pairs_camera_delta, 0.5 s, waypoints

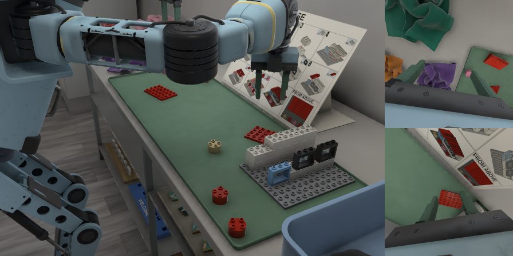R 202 -88 937, 2 87 49, 99 6 -13, 52. L -82 -411 1384, 0 87 50, 44 44 -78, 110. Base. Camera 490, 0 -87 -50

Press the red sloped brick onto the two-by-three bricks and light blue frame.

R: position x=-91 y=-86 z=+158 rotation rx=+1.1 ry=+29.4 rz=+17.1 | L: position x=+0 y=+0 z=+0 | base forward=+0 left=+0 turn_left=+0.0
